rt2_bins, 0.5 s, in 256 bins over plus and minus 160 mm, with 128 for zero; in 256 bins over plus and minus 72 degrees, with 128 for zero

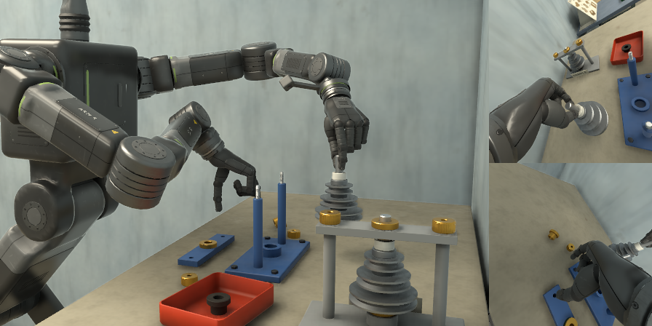R 347 117 884, 2 1 -100, 84 55 2, 50, tips 15 2 125, 16 91 125, 6 43 74, -10 40 66, -22 39 60. L 586 65 999, 4 -8 -100, -49 87 -9, 1, tips 17 -37 124, 16 -60 125, 7 -45 63, -10 -43 56, -22 -42 51. Base. Camera 781 -1010 1168, -34 93 -15, 94 35 -1

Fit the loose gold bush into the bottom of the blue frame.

0 128 169 127 124 127 165 165 128 133 128 128 122 128 128 129 128 128 128 128 128 128 128 128 128 128 128 128 128 255 128 128 128 128 128 128 128 128 128 128 128 128 128 128 128 128 128 128
